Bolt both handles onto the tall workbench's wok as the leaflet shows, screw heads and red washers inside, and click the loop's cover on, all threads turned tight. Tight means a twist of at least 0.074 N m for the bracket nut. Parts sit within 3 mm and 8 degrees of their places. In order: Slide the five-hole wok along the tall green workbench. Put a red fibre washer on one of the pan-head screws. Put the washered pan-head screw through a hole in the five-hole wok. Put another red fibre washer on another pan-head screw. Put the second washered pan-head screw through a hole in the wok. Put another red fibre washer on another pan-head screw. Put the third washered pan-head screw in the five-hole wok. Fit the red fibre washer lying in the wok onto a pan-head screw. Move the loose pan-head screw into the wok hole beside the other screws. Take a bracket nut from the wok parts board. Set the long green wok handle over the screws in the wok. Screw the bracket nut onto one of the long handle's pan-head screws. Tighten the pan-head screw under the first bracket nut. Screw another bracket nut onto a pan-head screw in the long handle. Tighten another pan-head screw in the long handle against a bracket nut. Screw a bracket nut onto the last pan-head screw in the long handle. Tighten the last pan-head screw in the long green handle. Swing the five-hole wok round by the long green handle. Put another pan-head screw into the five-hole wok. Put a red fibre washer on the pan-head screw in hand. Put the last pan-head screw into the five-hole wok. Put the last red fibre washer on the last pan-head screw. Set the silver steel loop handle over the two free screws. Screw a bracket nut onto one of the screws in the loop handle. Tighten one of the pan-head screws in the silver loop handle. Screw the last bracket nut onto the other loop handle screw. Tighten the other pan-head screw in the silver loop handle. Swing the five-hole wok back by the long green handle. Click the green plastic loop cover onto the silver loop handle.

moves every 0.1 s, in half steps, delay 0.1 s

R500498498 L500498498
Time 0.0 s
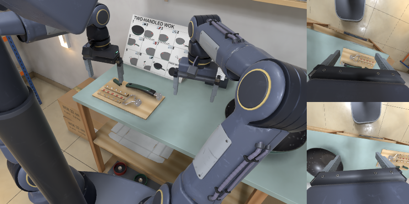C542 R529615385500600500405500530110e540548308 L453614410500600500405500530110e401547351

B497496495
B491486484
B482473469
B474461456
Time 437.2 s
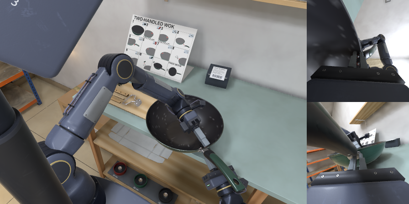C542 R545667369465473590591515539007e591642254 L547664371549531419492409460008e466592393

R493494505492490524500
R493494505492490524500
hold
L498504488502502498500
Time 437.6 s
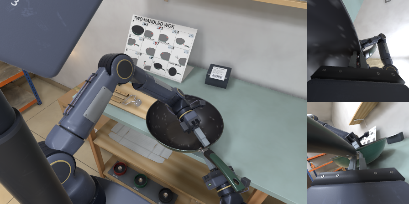C542 R545666369464472589585530543007e592640256 L547664371549531419492409460008e466592393

R495494507503504493500 L498504488506506489500
R495494507507508482500 L498502488510510478500
R497494507508508476500 L498502488513514471500
R497494507508508476500 L498502488513514469500
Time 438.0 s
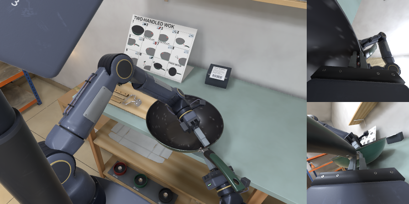C542 R545666369465472589587526542007e592641256 L547664371549531419484411457008e466593394

R495494507505506485500
L500504490503504491500
R495494507497498509500
R493494505493494519500
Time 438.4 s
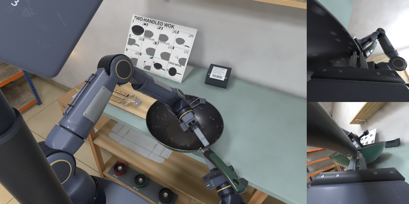C542 R545666369465473590591515539007e591642255 L547663371548529417470417453008e465594395

R493494505492490524500
R493494505492490522500
R493494505495494515500
R495494507499500504500
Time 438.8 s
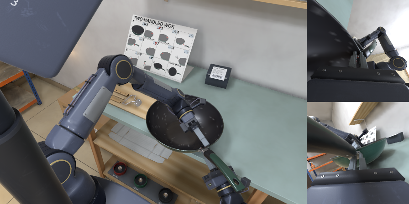C542 R545666369464472589585529543007e592640257 L547663371548528417469417453008e465595395

R495494507503504493500 L498504490506506489500
R495494507507506482500 L498504488510510476500
R495494507508508478500 L498504488513512469500
R495494507508510476500 L498504488511512472500
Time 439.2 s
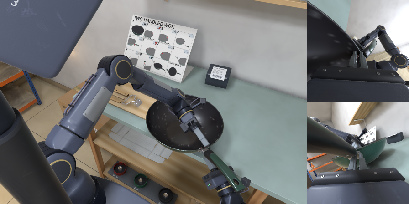C542 R545666369465472589587526542007e592640256 L547663371548528417461421452008e465595396

R495494507505506485500 L498504488509508482500
hold
R493494507497496507500 L500506490502502498500
R493494505493494518500
